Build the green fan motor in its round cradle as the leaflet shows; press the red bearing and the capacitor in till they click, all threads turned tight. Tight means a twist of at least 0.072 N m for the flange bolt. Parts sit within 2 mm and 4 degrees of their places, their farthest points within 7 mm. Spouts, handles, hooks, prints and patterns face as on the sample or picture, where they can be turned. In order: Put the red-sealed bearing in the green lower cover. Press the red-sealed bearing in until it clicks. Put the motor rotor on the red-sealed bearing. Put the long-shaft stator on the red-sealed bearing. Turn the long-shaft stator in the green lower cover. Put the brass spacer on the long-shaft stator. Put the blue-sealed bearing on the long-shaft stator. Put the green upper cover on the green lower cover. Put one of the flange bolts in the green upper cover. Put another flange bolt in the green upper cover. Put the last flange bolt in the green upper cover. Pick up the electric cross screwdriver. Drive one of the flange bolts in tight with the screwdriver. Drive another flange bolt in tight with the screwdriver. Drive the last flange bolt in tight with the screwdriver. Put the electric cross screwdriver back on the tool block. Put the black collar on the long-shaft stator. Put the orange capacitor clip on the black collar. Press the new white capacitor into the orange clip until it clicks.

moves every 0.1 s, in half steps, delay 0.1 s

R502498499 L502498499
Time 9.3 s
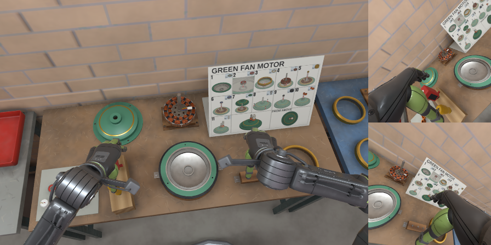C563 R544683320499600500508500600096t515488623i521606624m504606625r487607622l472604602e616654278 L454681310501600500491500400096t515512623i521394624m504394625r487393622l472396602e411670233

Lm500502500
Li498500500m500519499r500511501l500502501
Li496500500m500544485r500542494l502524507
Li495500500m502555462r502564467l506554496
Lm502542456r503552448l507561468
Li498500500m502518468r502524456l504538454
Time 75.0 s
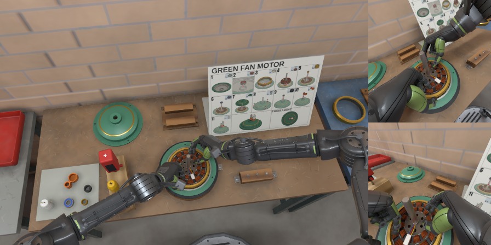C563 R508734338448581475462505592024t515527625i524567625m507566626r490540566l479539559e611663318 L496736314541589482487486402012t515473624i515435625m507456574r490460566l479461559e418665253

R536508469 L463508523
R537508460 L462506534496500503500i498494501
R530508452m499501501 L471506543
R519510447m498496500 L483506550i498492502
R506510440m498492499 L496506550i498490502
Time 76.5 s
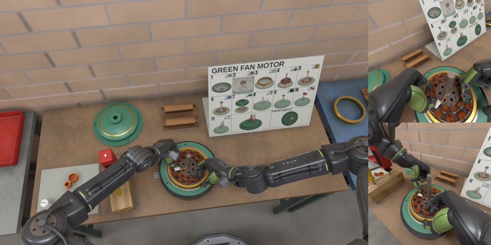C563 R512734317448582475462504592023t515527625i524567625m506563624r490540566l479539559e619670315 L491736335540590481487485402012t515473624i515435625m507456574r490460566l479461559e423664265

R501504494m500502501 L504508500
R497504492m500503501 L507508504i498488502
R496504491 L509508505
R497504492m499503501 L508508502
hold
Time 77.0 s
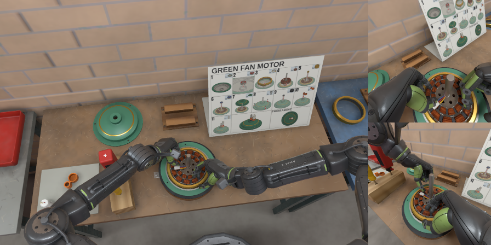C563 R511734316448582475462504592023t515527625i524567625m507564624r490540566l479539559e618671315 L492736336540590481487485402013t515473624i515435625m507456574r490460566l479461559e424664266

R502506496m499503502
Rm500503502 Li499488501
Rm500504502
L502508496t500504500i499483501
R503502499 L501502498i498483501
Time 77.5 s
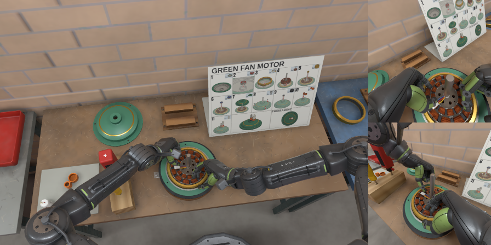C563 R511734315448582475462504592024t515527625i524567625m506565624r490540566l479539559e618671315 L492736336540590481487486402013t515473624i515433625m507456574r490460566l479461559e424664266

R503496499 L501496498i498483501
R508482502m500505503 L496482500i498487500
R515466506m500504502 L487466500
R521446507503492495500m500499500 L479444501500504500500i500505500
R526432507506484489500m500497499e506406510 L472430501502506501500i501511500
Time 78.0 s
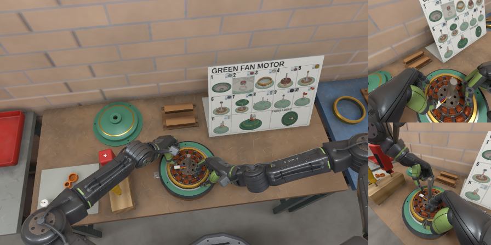C563 R513729317449582474462505592026t515527625i524567625m506570627r490540566l479539559e620668315 L490731337540589480487484402026t515477624i513416626m507456574r490460566l479461559e423663265

R533418510508478484500m500497499e509376505 L461416506504508502500i501512499e494484490
R541410517512476481500m500498499e513360493 L450408510503510499500i501507499e486470479
R550408521515474481500 L443410511503512499500
R556414523515472481500 L437410512504512500500
R566422525514472482500e530392455 L434414510503512499500i500501500
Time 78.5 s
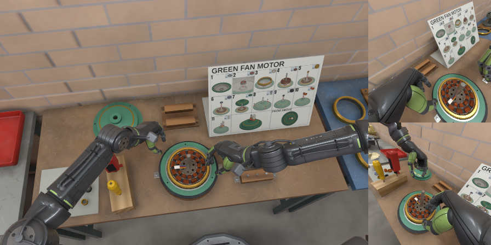C563 R524707321468591475443503582024t515527625i524567625m506566626r490540566l479539559e624636314 L477709340538590480478488403020t515477624i515428625m507456574r490460566l479461559e419655259

R573432529516472483500e546430454 L429420510502510501500
R583452532517470484500e558466458 L421426508502510501500
R591474534517470484500 L415434503503512499500
R592500535517470484500 L410448496503512499500
R589518533519470485500e566550478 L405460487504512500500
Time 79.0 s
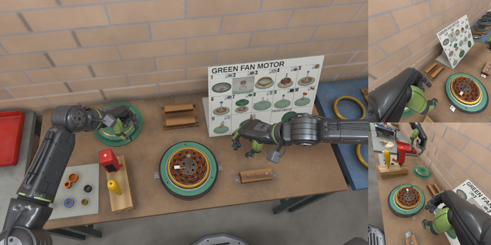C563 R546695330488598484424501566024t515527625i524567625m506566626r490540566l479539559e637620302 L455689342537591479468491406019t515477624i515429625m507456574r490460566l479461559e418650256

R576534526518474487500e553556485 L403480474504512500500
R563542522516478490500e539540486 L402500462503510499500
R543536513513482493500e523524491 L410524453503510499500
R528528508509488496500e511520497 L420542447503512499500
R514520503506492497500e506518501 L431558441503512499500
